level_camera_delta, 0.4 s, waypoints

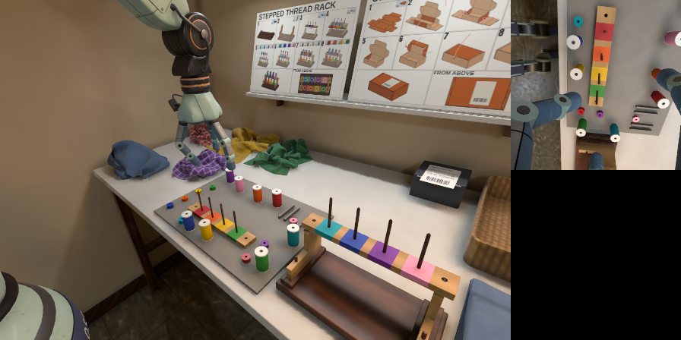R -133 234 536, -2 100 -2, 93 3 38, 103, tips 0 -26 146, 66 39 147, -66 39 147. Base. Camera 1228, -4 46 89, 100 8 0

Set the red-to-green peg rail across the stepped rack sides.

R486652509501452500499t500500500i500501500m500500500
